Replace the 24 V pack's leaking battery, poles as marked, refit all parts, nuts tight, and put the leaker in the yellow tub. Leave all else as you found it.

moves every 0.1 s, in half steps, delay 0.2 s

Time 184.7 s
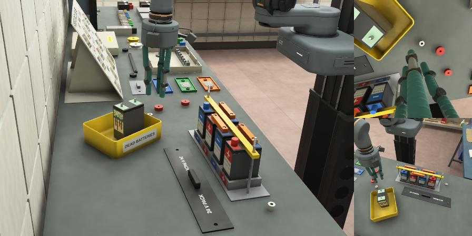C526 R488615524498600499429499570031e528503545

R494546508
R499526502500500500500
hold
R500498500500500500500
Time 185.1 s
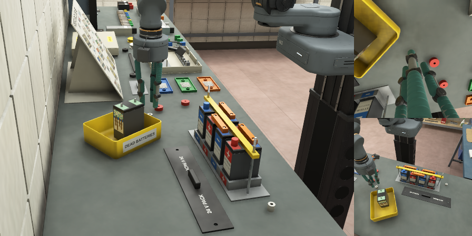C526 R485626528500600500429500570031e523510545

hold
hold
R501514498
R501526498
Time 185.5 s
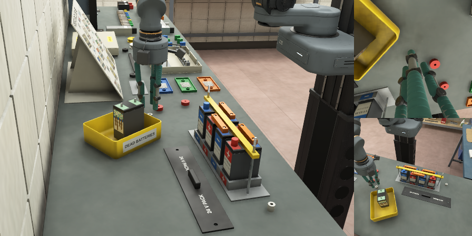C526 R485626528500600500429500570032e523510545

R500532500
R498532499
R500526500
R500520500
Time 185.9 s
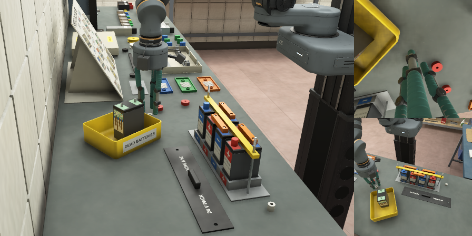C526 R485631528500600500429500570031e520514544

hold
R500504500
hold
R500500500500500500478
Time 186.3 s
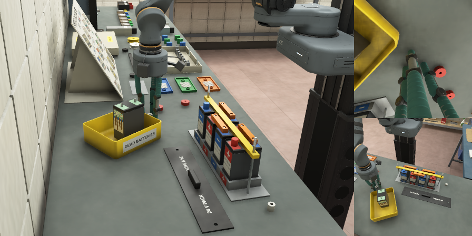C526 R485635528500600500429500570031e519516544

hold
hold
hold
hold
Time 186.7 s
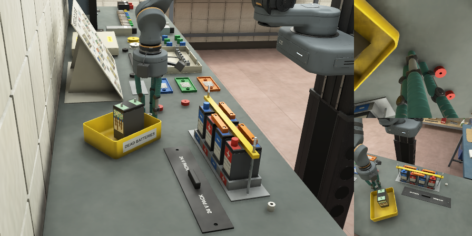C526 R485635528500600500429500570020e519516544

hold
hold
R502500501500500500494
R502500501500500500504
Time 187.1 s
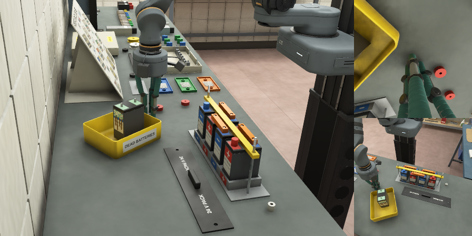C526 R485635528500600500429500570014e519516544

R500500500
hold
hold
hold
hold
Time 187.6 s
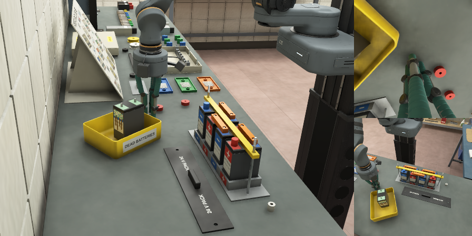C526 R485635528500600500429500570014e519516544

R504482498
R512462494
R530448485
R549440477
R562434470
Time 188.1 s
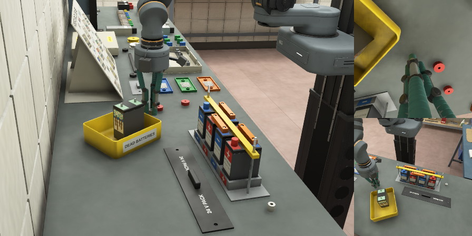C526 R488628526500600500429500570014e523510544

R569432467
R570432466
R570432466
R570432466
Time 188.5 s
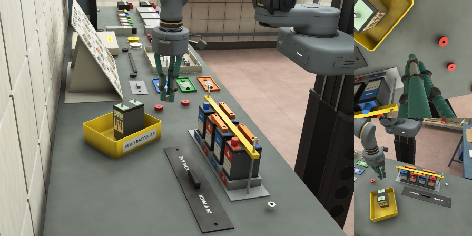C526 R502613520499600500429499570014e537497542

R570434466
R569436467
R562442470
R550462475
